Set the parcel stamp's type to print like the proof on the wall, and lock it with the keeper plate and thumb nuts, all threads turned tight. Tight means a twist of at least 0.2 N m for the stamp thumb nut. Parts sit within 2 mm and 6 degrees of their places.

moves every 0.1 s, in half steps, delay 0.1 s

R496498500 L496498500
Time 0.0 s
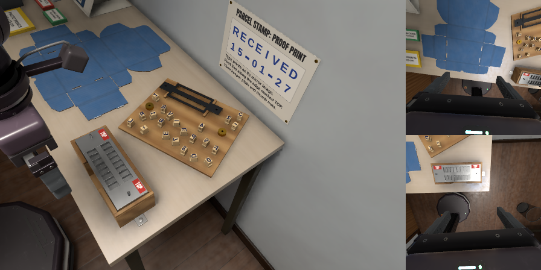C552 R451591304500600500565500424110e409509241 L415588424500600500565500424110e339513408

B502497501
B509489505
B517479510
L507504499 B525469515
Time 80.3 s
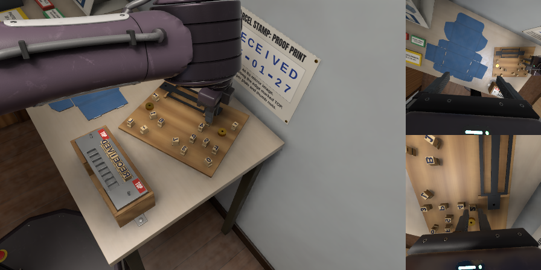C552 R520648380500600500549500587021e502543316 L447562438500600500581500441110e377487406

R498500499
R496504498500502500500
R497504497
hold
R497502497
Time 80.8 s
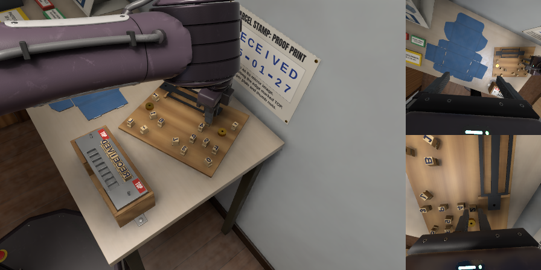C552 R520649380500600500549500587021e502544316 L447562438500600500581500441110e377487406

R497506497
R498508499
R498510499
R497510497
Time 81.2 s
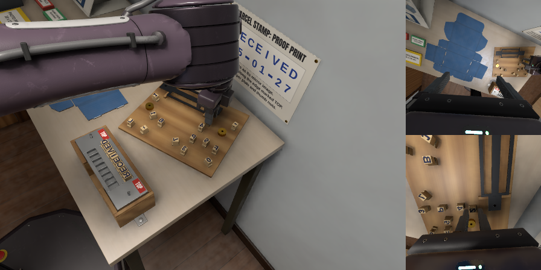C552 R520651380500600500549500587021e502545316 L447562438500600500581500441110e377487406

R497510497
R498508499
R496506498
hold
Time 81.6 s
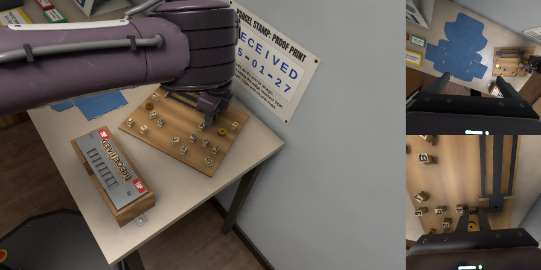C552 R520653380500600500549500587021e501546317 L447562438500600500581500441110e377487406

hold
hold
R499496497500500500479
hold
R498498499
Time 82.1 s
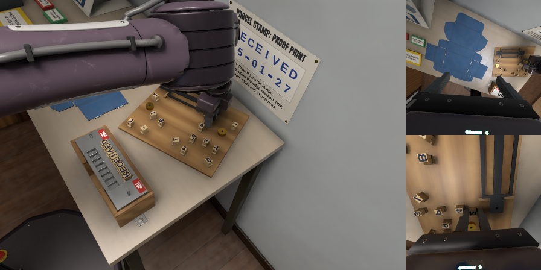C552 R520654380500600500549500587021e501546317 L447562438500600500581500441110e377487406

hold
hold
hold
R497494497
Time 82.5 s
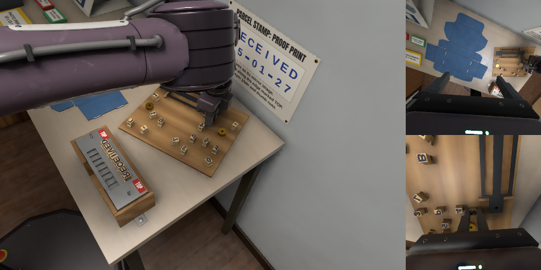C552 R520654380500600500549500587015e501547317 L447562438500600500581500441110e377487406

R497478497e500486504
R498456499e503470503
R498430499e507462494
R493416495500502500500
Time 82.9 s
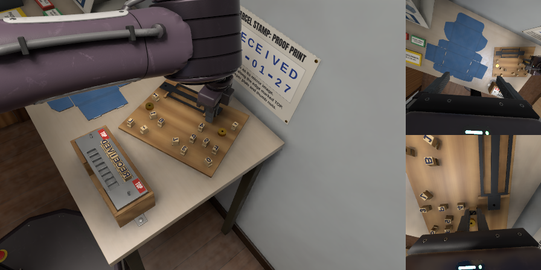C552 R520647380500600500549500587015e502543316 L447562438499600500581500441110e377487406

R478420486500504500500
R459438473498506499500
R433462458498510499500
R412482446499514502500
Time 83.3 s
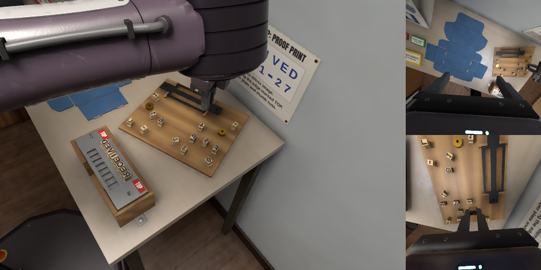C552 R514632376501600500553499585015e506534309 L447562438500600500581500441110e377487406

R398496438499516502500e513500455
R393500435499518502500e511504461
R391500435500518500500e507506468
R391500435500518500500e506506476
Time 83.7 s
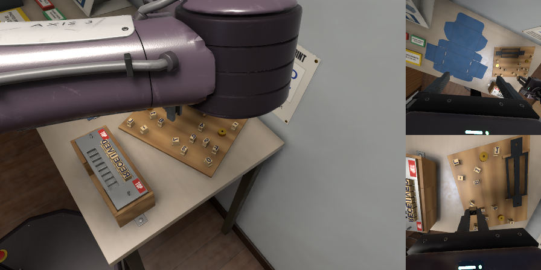C552 R492631363500600501563499577015e509533297 L447562438500600500581500441110e377487406

R391500435499518502500
R391500435499518502500
R391502435499518502500e496502518
R396500439498516499500e494490534 Le512508497
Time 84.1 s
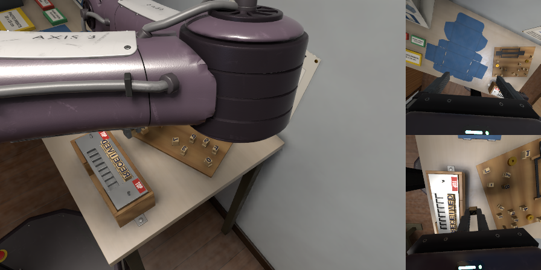C552 R472631350500600501572499569015e510536293 L447562438499600500581500441110e377487406

R415498450498514499500e492500538
R437500464499510502500e495508526
R464502478499506502500e497506516
R483502488
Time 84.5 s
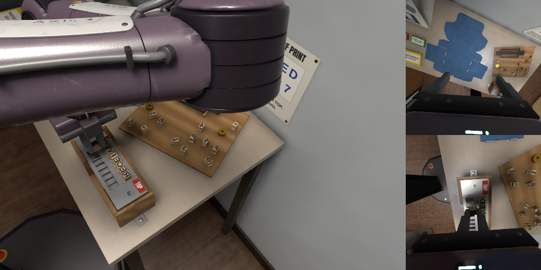C552 R452631338500600500579500561015e509535300 L446563438500600500581500441110e377487406

R493504495
R497508497
R498508499
hold
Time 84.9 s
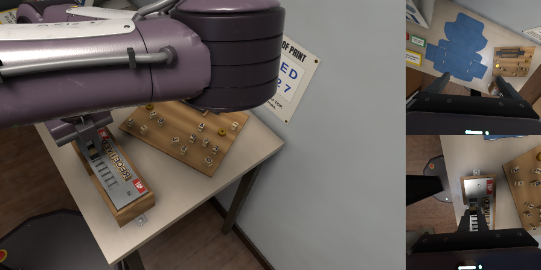C552 R451632337500600500580500561015e508536301 L447562438499600500581500441110e377487406

R498502499
R498500499
hold
hold
R498508499
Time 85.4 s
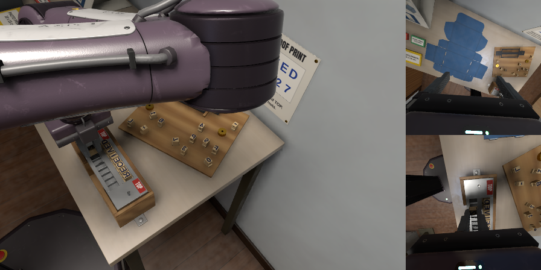C552 R451633337500600500579500561015e508537302 L447562438500600500581500441110e377487406

R498518499
R498520499
R498518499
R498514499
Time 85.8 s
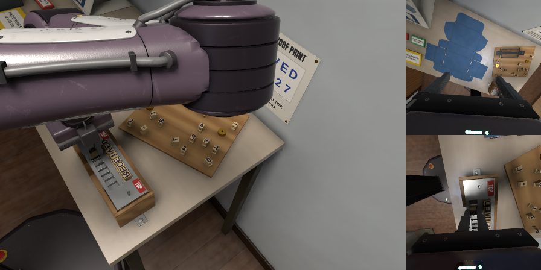C552 R451636338500600500580500561015e508539302 L447562438500600500581500441110e377487406

R496512498
R496508498
hold
hold
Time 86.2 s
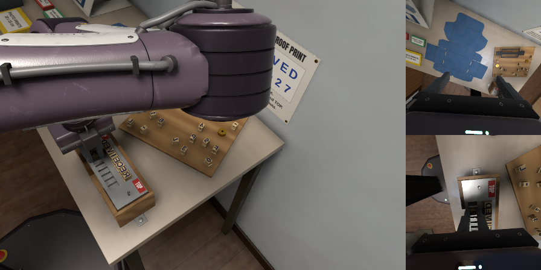C552 R451639338500600500580500561015e508541302 L447562438500600500581500441110e377487406

R498500499500500500510
hold
hold
hold
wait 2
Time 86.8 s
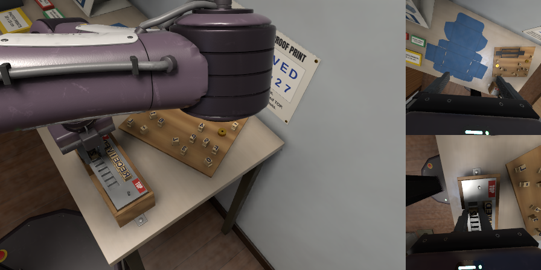C552 R451639338500600500580500561025e508541302 L447562438500600500581500441110e377487406

R499488497
R499472497
R507468503500504500500
R519478511500508500500
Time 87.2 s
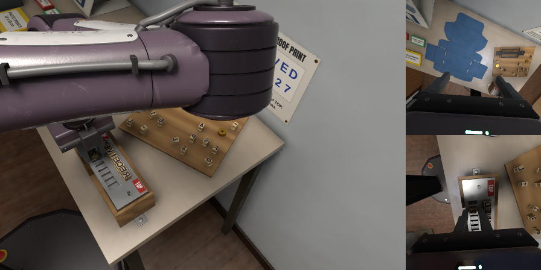C552 R451636338500600500580500561025e508539302 L447562438500600500581500441110e377487406

R544488524500516500500
R570496535500524500500e506488466
R588498543500532500500e507486470
R599498548500536500500e505492474
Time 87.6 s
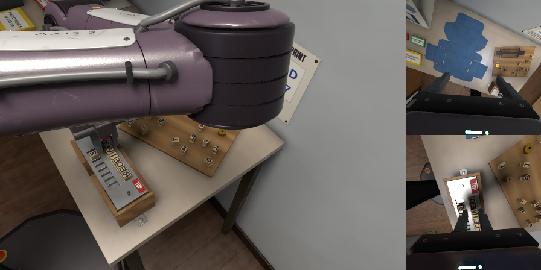C552 R461633343500600500586500551025e510536296 L446562438500600500581500441110e377487406

R603508550500536500500e503502488
R604526552501536498500e501506507
R591544547501532498500
R573558537500526500500
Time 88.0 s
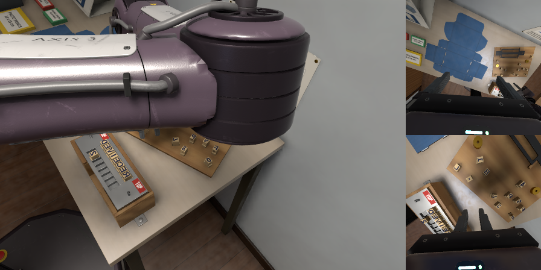C552 R484636354500600500597500525025e510536293 L447562438500600500581500441110e377487406

R549554524500518500500
R525534513501510498500
R507516505
R500506500
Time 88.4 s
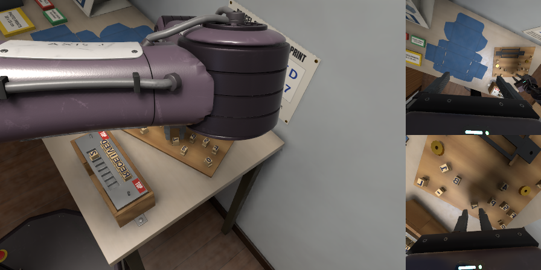C552 R496646360499600499599501511025e509541297 L447563438499600500581500441110e377487406

R498504499
hold
hold
R498500499
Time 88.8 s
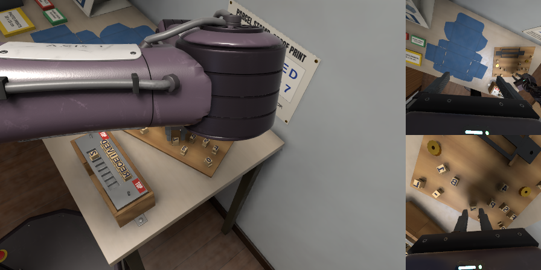C552 R496648360500600500599500511025e509542297 L447562438500600500581500441110e377487406

hold
hold
hold
R498508499
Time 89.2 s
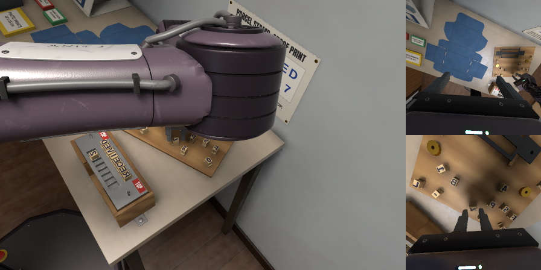C552 R496648360500600500599500511025e509542297 L447562438499600500581500441110e377487406

R498518499
R498522499
R498520499500500500475
R497512497
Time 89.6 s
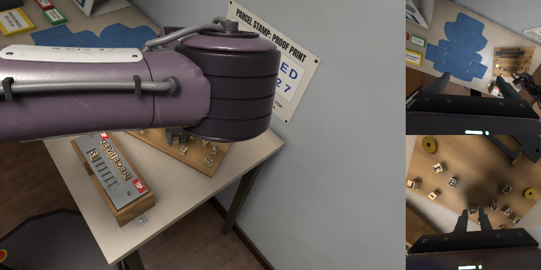C552 R496652360500600500599500511025e509544298 L447562438500600500581500441110e377487406

hold
R498498499
hold
hold
R498496499
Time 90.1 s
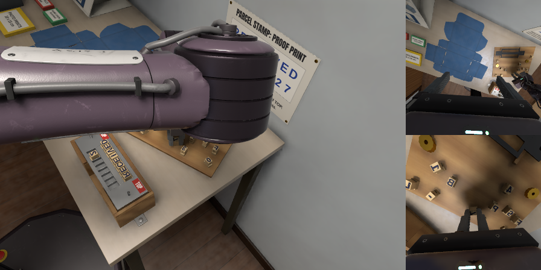C552 R496654360500600500599500511015e509545299 L447562438500600500581500441110e377487406

R498482499
R498462499
R498436499e505468489
R496418498500498500500e505456489
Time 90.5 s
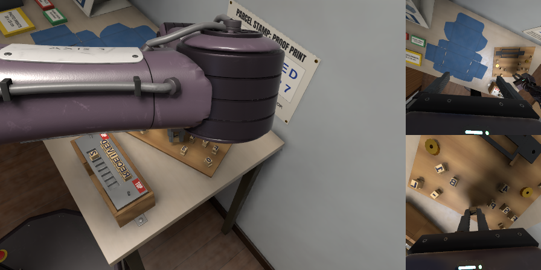C552 R497650360500600500599500511015e509543297 L447562438499600500581500441110e377487406

R491418496500484500500
R480434491500466500500
R470458489498440499500
R460480487498418499500
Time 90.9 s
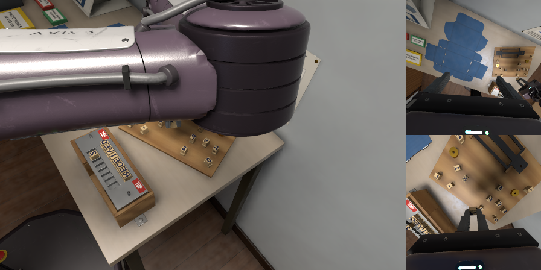C552 R494632359500600501596500529015e510534293 L447562438500600500581500441110e377487406

R453492484500404500500e497482507
R449498482500396500500e498482510 Le508502497
R448498479500392500500e496486514
R447498481500392500500e495484517
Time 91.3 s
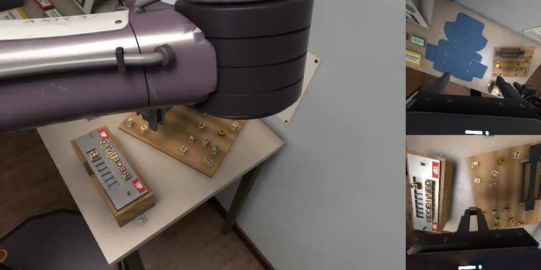C552 R485631356500600500559500581015e510530294 L447563438499600500581500441110e377487406

R450500480500392500500e495486517
R449500482500392500500e493488521
R449500482500392500500e496488520
R448500479500392500500e491488525
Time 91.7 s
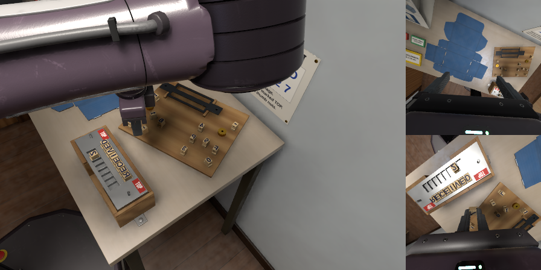C552 R473631352500600500470500595015e509526297 L447563438500600500581500441110e377487406

R447498481500390500500e490482528
R449500482500392500500
R449498482500392500500
R448500479500392500500
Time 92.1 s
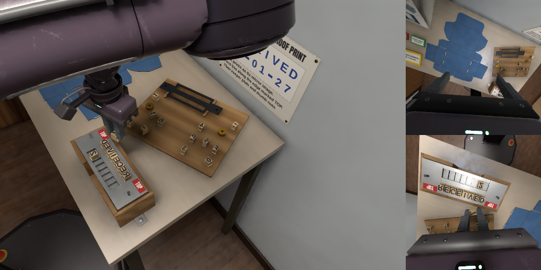C552 R462631348500600500409500542015e507523303 L447562438500600500581500441110e377487406

R448500479500392500500e483484538
R451500483500394500500
R458498486500412500500
R468498488499434502500
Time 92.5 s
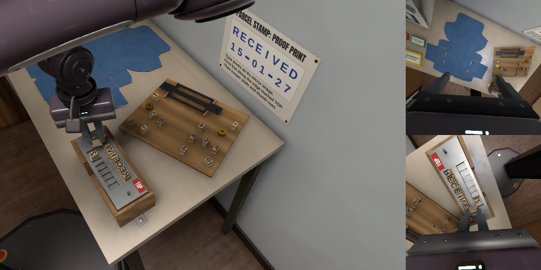C552 R451631344500600500407500464015e503520311 L447562438500600500581500441110e377487406

R480498491499458502500
R490500493500480500500
R497504497
R498510499500498500500
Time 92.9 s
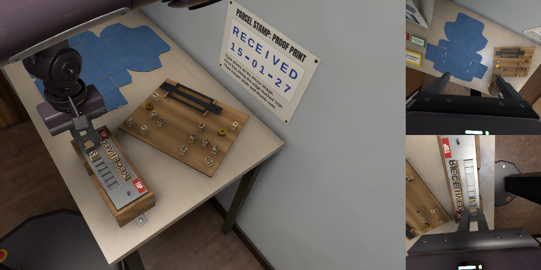C552 R447631342500600500420500440015e501519315 L447562438500600500581500441110e377487406

R498508499
R498504499
R498502499
hold
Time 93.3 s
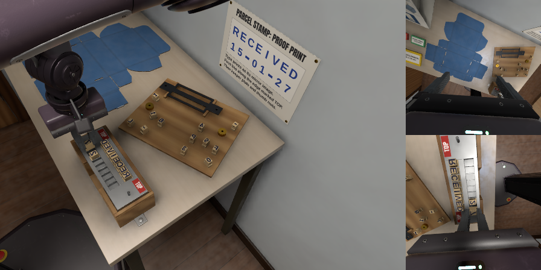C552 R447633343500600500420500440015e501521315 L447562438500600500581500441110e377487406

hold
R499510497
R499518497
R499520497
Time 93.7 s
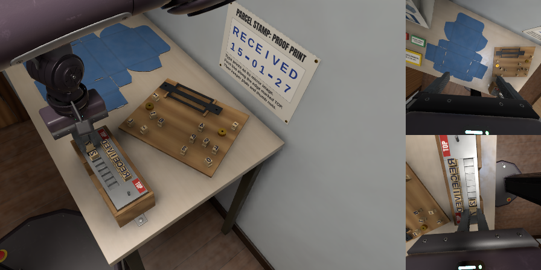C552 R448634342500600500420500440015e501522316 L447562438500600500581500441110e377487406

R498518499
R498514499
R498512499
hold
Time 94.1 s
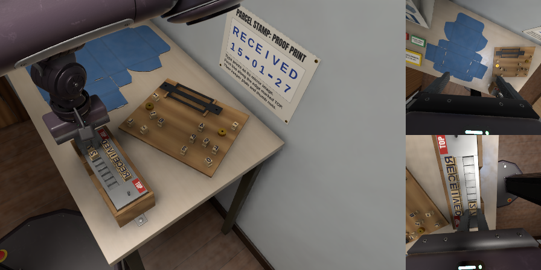C552 R448638342500600500420500440015e501524317 L447562438500600500581500441110e377487406

hold
hold
R498500499501500498510
hold
R498498499500500500500
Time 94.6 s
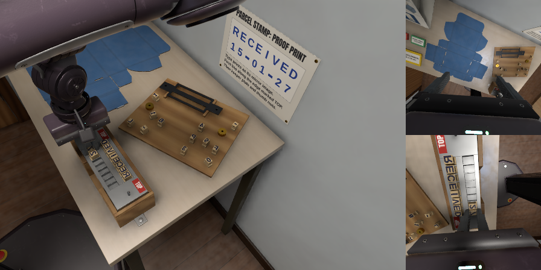C552 R448639342500600500420500440015e501525318 L447562438500600500581500441110e377487406

hold
hold
R499500497
R499490497
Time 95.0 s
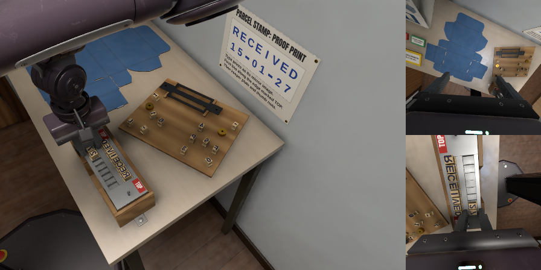C552 R448639343500600500420500440025e501525318 L447562438500600500581500441110e377487406

R497474497e501476492
R503468503
R513476515
R527488527500498500500
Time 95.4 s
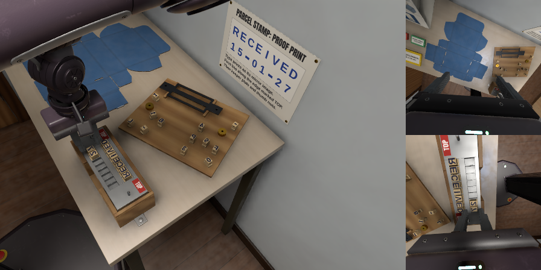C552 R448634343500600500420500440025e501521316 L446562438500600500581500441110e377487406

R543496541500496500500
R554498552500496500500e509504484
R559498559500496500500e510516487
R562508562500496500500
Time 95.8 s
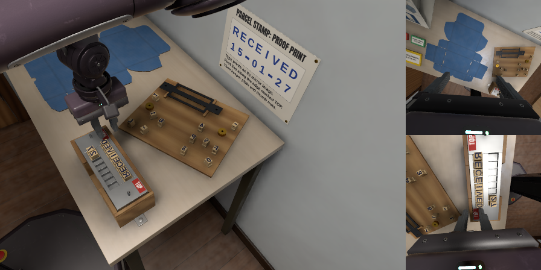C552 R458633353500600500422500438025e502520313 L447562438500600500581500441110e377487406

R563528560500496500500
R555546555501496498500
R543558545501496498500
R528552530
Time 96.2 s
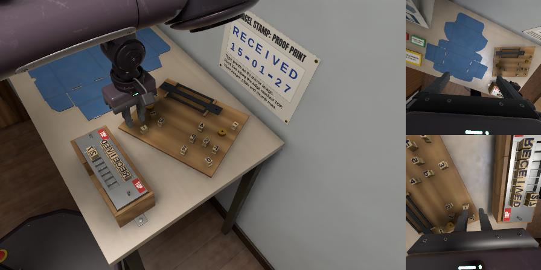C552 R472641366500600500424500435025e502525315 L447562438500600500581500441110e377487406

R516532514
R507514505
R500508500
R498506499
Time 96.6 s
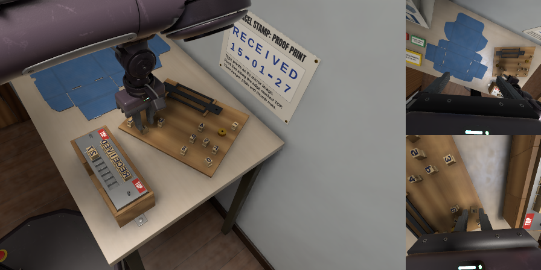C552 R475648370500600500424500435025e501530319 L447562438500600500581500441110e377487406

R498502499
Re504510495
hold
hold
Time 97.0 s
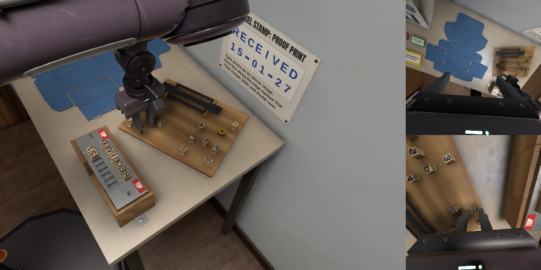C552 R475648370500600500424500435025e501532318 L447562438500600500581500441110e377487406

hold
hold
R498508499500502500500
R498518499500504500500e502522501
R499524497e501532498 Le512508497
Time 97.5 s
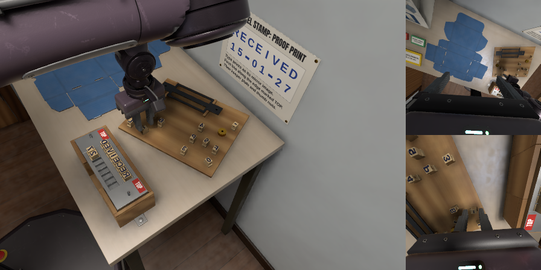C552 R475649370500600500424500435025e501533318 L446562438500600500581500441110e377486406

R499522497500500500475e500532500
R498512499
hold
hold
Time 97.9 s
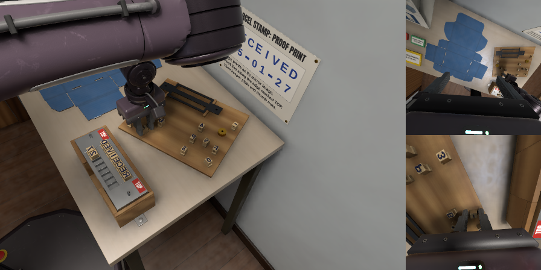C552 R475654370500600500423500436018e502538318 L447562438500600500581500441110e377487406

R499496497
R499482497
R498464499
R498436499
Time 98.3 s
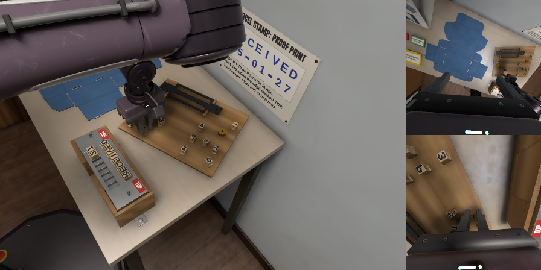C552 R475652370500600500423500436015e502537317 L447562438500600500581500441110e377487406

R496418494
R488420482500502500500
R477434464
R460458437500502500500
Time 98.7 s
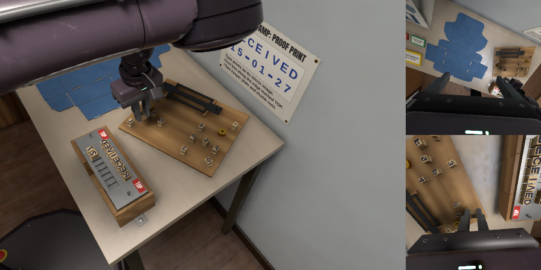C552 R474637368500600500423501436015e504528312 L447562438500600500581500441110e377487406

R446480413
R438494398499504502500e512498464
R436500393497506501500
R444502408
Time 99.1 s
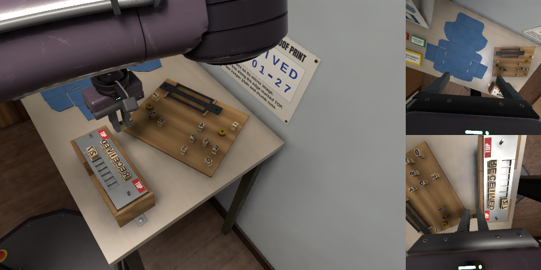C552 R463631351500600501422500438015e507525303 L447562438500600500581500441110e377487406

R457500433500502500500
R472500459
R486500478
R495506491
